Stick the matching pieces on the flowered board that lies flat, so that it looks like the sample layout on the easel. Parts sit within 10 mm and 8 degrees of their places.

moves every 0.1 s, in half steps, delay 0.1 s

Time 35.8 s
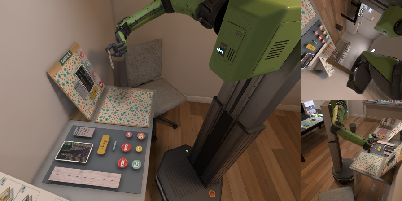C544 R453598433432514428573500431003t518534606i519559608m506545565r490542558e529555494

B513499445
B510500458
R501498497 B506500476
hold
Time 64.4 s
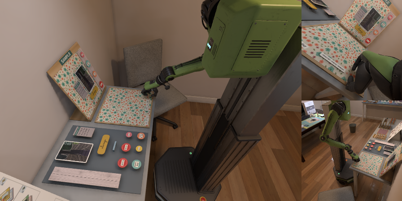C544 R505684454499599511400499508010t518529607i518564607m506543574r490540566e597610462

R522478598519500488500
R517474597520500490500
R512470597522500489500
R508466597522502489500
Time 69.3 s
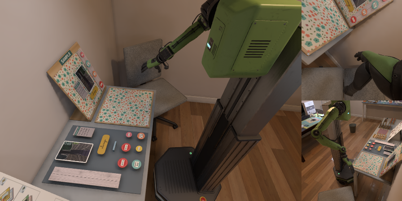C544 R510669500515589543401511510096t515505625i525631610m504631619r485631610e583577497

R499498498i501507493 B485499547
R499498498500498500500i501507493 B482499556
Ri501507493 B482499556
B485499546
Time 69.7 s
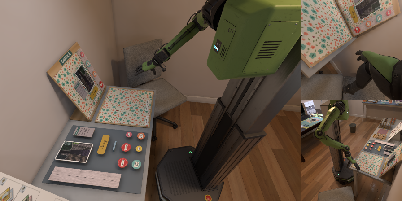C544 R501669490508589544401511496096t515506625i526640601m504632619r485634608e575577497

B491500530
Ri500502498 B497500512
R500500502i500502498 B500500507
B500500512
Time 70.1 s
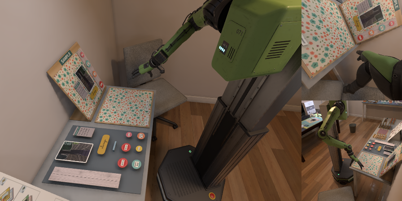C544 R496669483505589545401511488096t515506625i527644596m504632619r485634608e568577496

Ri500501498 B500500522
R500500498i500499501 B500500531
R499500496i500498502 B500500539
B500500547
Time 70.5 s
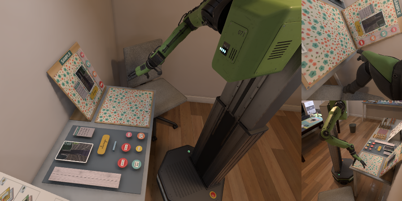C544 R488669475501589545403511480096t515506625i527644596m504632619r485634608e558577493

B500500553
B500500559
B500500565
R500500498 B500500571
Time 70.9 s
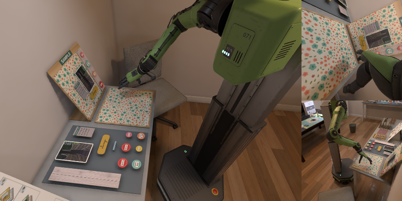C544 R476669458494589545407511466096t515506625i527643597m504632619r485634608e545577488

B500500575
B500500579
B500500582
B500500584
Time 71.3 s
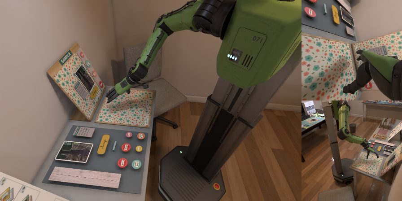C544 R462669429485589542416511446096t515506625i527643597m504632619r485634608e524577474

B500500585
R499498497 B500500586
B500500586
B500500584
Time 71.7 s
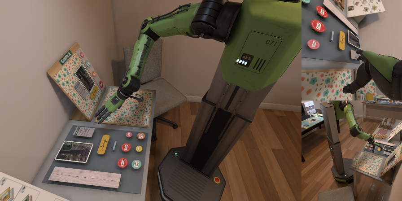C544 R454669390473589536435511425096t515506625i527643597m504632619r485634608e499577448

B500500582
B500500579
B500500576
R500500500 B500500571
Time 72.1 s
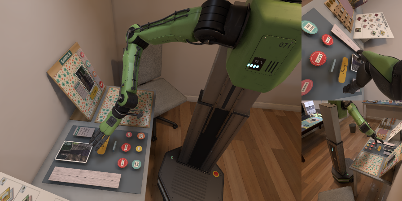C544 R455669361466589530451511413096t515506625i527643597m504632619r485634608e488577430

B500500565
B500500560
R501500501 B500500553
B500500547
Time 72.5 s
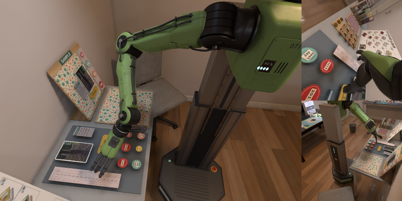C544 R461669335461589523469511406096t515506625i527643597m504632619r485634608e481577408

B500500539
B500500531
R498498501 B500500523
B500500515
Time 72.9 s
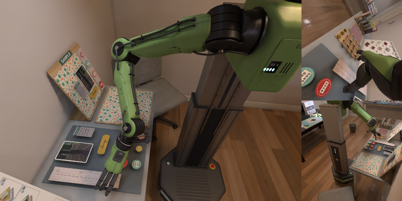C544 R468669320459589519480511403096t515506625i527643597m504632619r485634608e479577392

R498500501
hold
hold
hold
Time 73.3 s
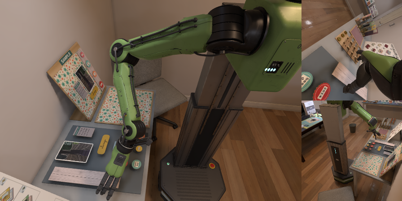C544 R468669319459589518481511402096t515506625i527643597m504632619r485634608e478577391

hold
R483510503500498500500
R465522508499496498500
R448530516498492497500
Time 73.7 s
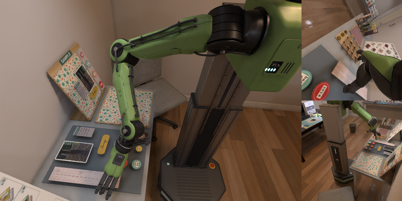C544 R464671320459589518482511402096t515506625i527643597m504632619r485634608e478577391

R437534520498490497500
R425534528498490497500
R418532535498490497500
R414526544498490497500
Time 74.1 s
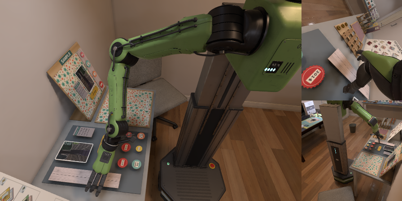C544 R449678326460591513490510401096t515506625i527643597m504632619r485634608e478576391

R416518550496490498500
R417512556496490498500
R421506559496490498500
R428500562496492500500
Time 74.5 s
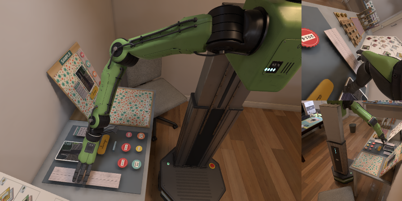C544 R432681337461592508497508400096t515506625i527643597m504632619r485634608e478577391

R434498565497492502500
R447502562496496505500
R460506553496498505500
R477516535497502507500
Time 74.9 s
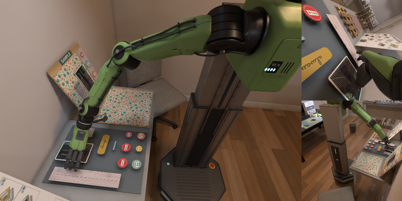C544 R421681348460591504501505400096t515506625i527643597m504632619r485634608e480580391

R488522519498504508500
R498516504
R500506496499500503500
R499500491
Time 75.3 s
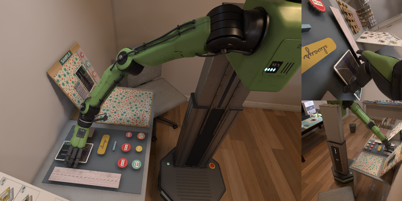C544 R419684352456590503499503400096t515506625i527643597m504632619r485634608e483586391

R500500493501500502500
R500500493
hold
hold
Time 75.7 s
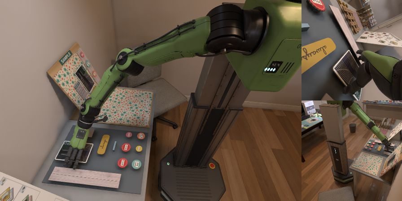C544 R418684351455589504499504400096t515503624i527643597m504632619r485634608e483586391

hold
Rm500492504
hold
Rm500492504
Rm500492503
Rm500492503
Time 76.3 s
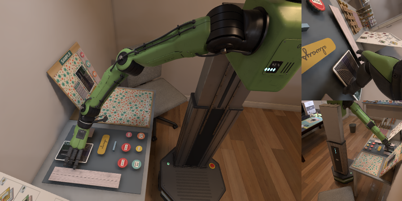C544 R418684351455589504499504400096t515503624i527643597m504624623r485634608e483586391

Rm500491503
Rm500492502
R499500498500500500500
Rm500492502
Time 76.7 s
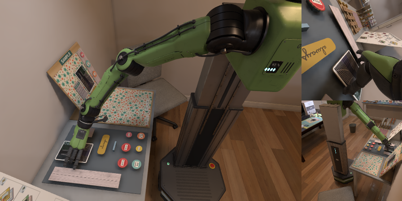C544 R418684351455589504499504400096t515503624i527643597m504614626r485634608e483586391

Rm500491502
hold
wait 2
R499496503t500505501m500493502
R498490501501498497500
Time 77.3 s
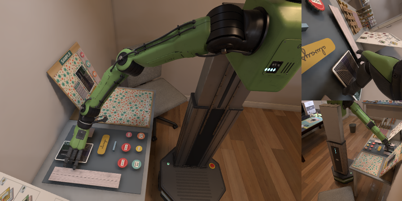C544 R418684350455589503499503400096t515501624i527643597m504612626r485634608e483586390

R500478500501494494500
R505470497502490492500
R517468494504480491500
R531472490504470491500
